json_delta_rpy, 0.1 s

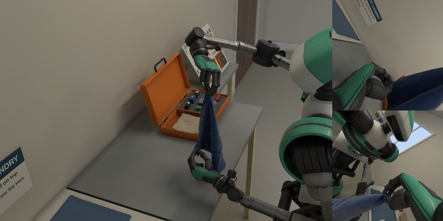R 430 -18 1189, -3 41 -91, -82 51 26, 0, tips 16 43 122, 23 55 124, 6 54 123, -10 43 56, -22 42 51. L 459 31 945, 49 -83 27, -86 -50 0, 0, tips 17 -43 122, 23 -56 124, 6 -54 124, -10 -42 56, -22 -42 51. Base. Camera 30 1117 1838, 39 -76 -51, -91 -42 -6

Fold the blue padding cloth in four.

{"right": {"position": {"x": 0.3, "y": -2.1, "z": -0.3}}, "left": {"position": {"x": 0.7, "y": 1.9, "z": 1.7}, "rotation": {"roll": 0.0, "pitch": 0.0, "yaw": -1.0}}}
